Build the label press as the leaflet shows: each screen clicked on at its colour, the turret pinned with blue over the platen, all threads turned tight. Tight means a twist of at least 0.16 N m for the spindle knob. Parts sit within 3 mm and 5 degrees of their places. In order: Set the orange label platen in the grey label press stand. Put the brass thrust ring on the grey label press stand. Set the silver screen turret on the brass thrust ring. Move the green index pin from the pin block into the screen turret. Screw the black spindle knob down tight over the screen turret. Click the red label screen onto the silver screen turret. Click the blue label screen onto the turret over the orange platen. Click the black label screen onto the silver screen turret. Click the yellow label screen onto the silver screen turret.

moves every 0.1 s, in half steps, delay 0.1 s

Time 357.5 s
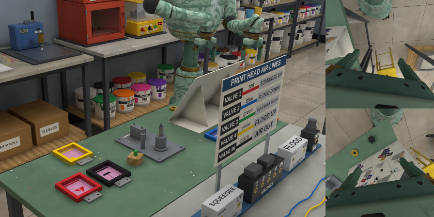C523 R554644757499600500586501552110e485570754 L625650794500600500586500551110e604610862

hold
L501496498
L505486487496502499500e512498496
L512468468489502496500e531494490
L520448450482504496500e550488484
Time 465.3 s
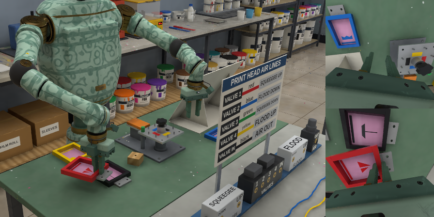C523 R445686553501600499593499464012e380604573 L535670642499600500416499446035e519614711

R579466609501432502500 L583534565501434497500
R579468609500430500500 L578530561501438497500
R576468608500432500500 L566526552500446500500
R576468608500432500500 L555520542500456500500
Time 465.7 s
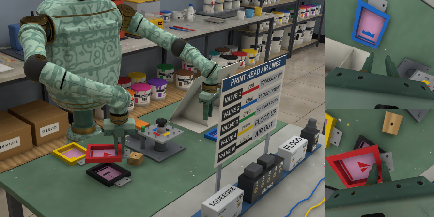C523 R462679576501600499599500516012e392599575 L553678655500600500451500413032e521615719

R574470605501434502500 L539514532501468497500
R571470604501434502500 L526510521501478497500
R564478594500442500500 L512506511500488500500
R554488577499454498500
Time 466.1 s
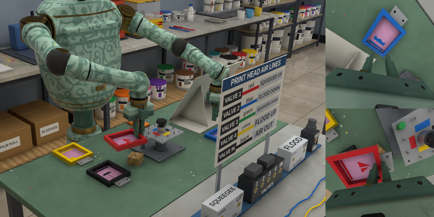C523 R478672599500600500579500561012e409595582 L561681661500600500472500404032e521615721

R535502551500472500500
R520512530502488499500
R509510513e506514508
Re498510501
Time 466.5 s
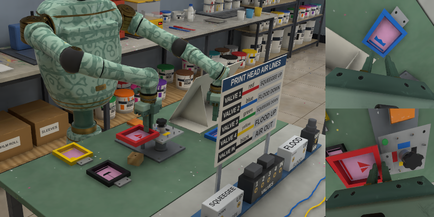C523 R485674609500600500567500575012e419595589 L561681661500600500472500404032e521615721

hold
hold
R498500501498500501500
L500498500
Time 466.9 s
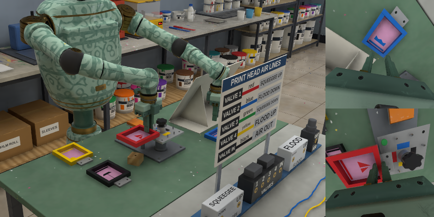C523 R485674609500600500567499574012e419597589 L560681661500600500472500404032e521615721

hold
hold
R497504499
R497508499
R497508499
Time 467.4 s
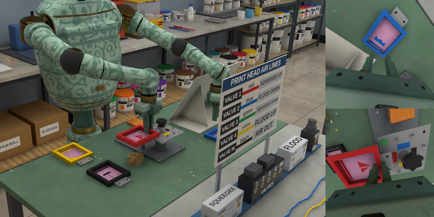C523 R485674609500600500567500575012e419597590 L561681661500600500472500404032e521615721

R498506501
R500506500
R500506500
R498506501
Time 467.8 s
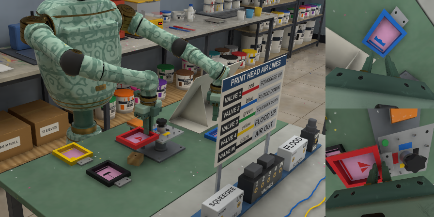C523 R485676609500600500567500574012e419598590 L561681661500600500472500404032e521615721

R498504501
R498504501
R500504500
R499504498
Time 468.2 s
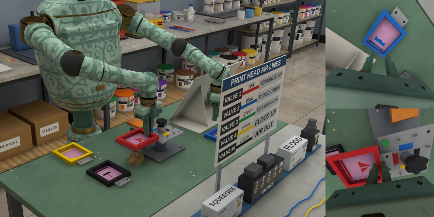C523 R485678609500600500567500574012e419599590 L561681661500600500472500404032e521615721

R497504499
R497504499
R498504501
hold
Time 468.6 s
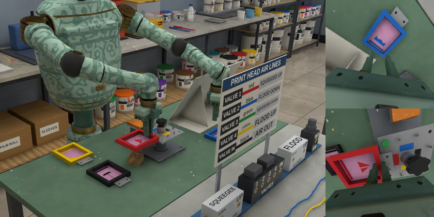C523 R485679609500600500567500574012e419599590 L561681661500600500472500404032e521615721

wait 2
R499502498
R499506498
R499506498
R497508499
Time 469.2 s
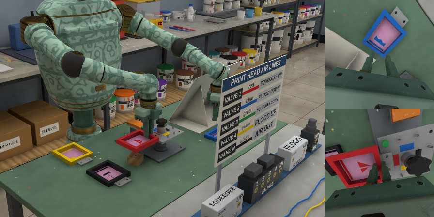C523 R485679609500600501567500575012e419600591 L561681661500600500472500404032e521615721

R497510499
R497512499
R497516499
R497518499497498502500 L500500500
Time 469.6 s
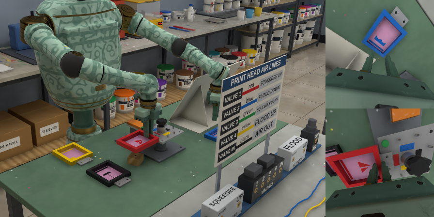C523 R485679609501600501567499575012e419600591 L560681661500600500472500404032e521615721

R497522499
R497524499
R496526498
R496526498
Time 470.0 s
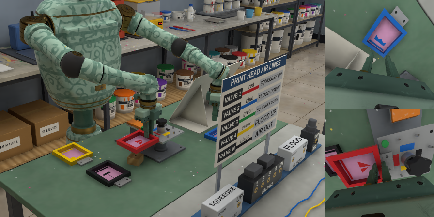C523 R485680609501600501567499575012e419600591 L560681661500600500472500404032e521615721

R496530498
hold
R496532498
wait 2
R496522498497500502506
R496514498
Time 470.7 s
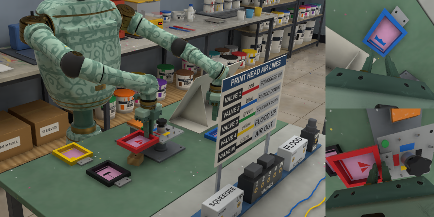C523 R485680609501600501566499575012e419600591 L560681661500600500472500404032e521615721

R496508498
R497504499
R497502499
R497500499
hold
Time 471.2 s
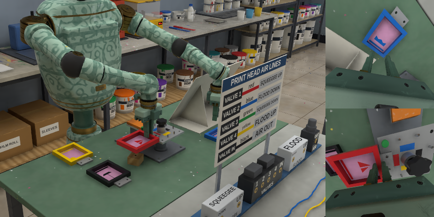C523 R485680609500600500567499575012e419600591 L561681661500600500472500404032e521615721

R497500499498498501510
R497500499500498500503
hold
R500496500
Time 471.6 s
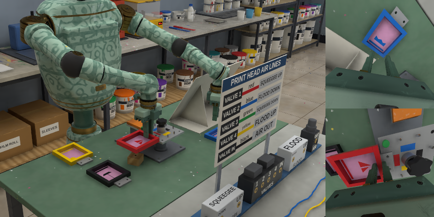C523 R485680609500600500566499575015e419600591 L561681661500600500472500404032e521615721

R500492500
R499488498
R497486499
hold
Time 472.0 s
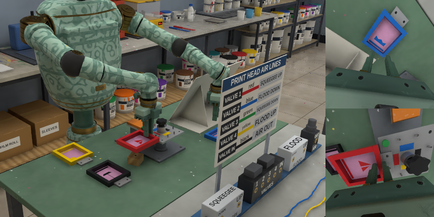C523 R485678609500600500566500575015e419599590 L561681661500600500472500404032e521615721

R498494501
hold
hold
R500476500
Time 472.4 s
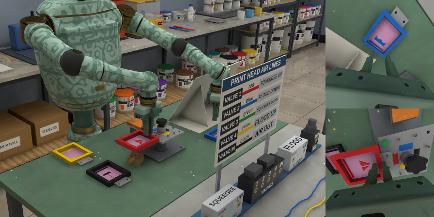C523 R485677609500600500566500575015e419598590 L561681661500600500472500404032e521615721

R500454500
R498450501
R498462501
R500478500
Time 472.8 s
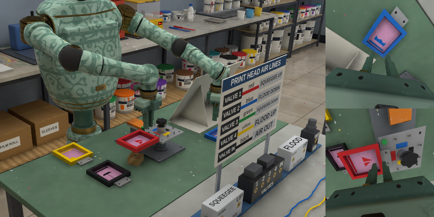C523 R485669609500600500566500575015e419593589 L561681661500600500472500404032e521615721

hold
hold
hold
R498500501 B500502497
B499508489
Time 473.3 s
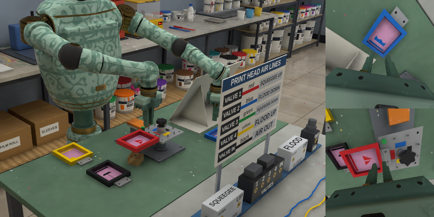C523 R485667609500600500566500575015e419592588 L561681661500600500472500404032e521615721

B497516477
B496524465
B495532454
B494538446
